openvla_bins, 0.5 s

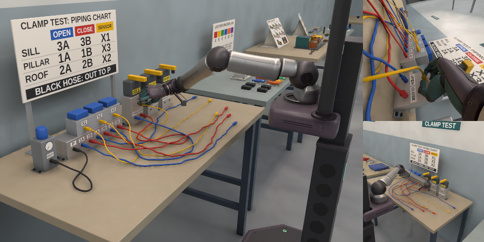R -196 -73 1751, -78 56 28, -44 -17 -88, 3, tips 18 34 106, 19 58 108, 7 45 63, -10 43 56, -22 42 51. Base. Camera 671, 2 -93 -37

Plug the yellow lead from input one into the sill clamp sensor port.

122 125 131 119 127 138 0 129 133 124 129 124 124 128 128 128 128 128 128 128 128 128 128 128 128
